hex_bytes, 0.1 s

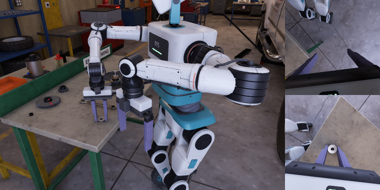R -214 591 857, 0 100 0, -100 -1 -8, 38. L -33 468 567, 0 100 -1, 64 0 -77, 128. Base. Camera 605, -1 47 88, 100 1 0

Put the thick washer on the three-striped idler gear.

8008017B5800800800C76800800800800800800000800800800
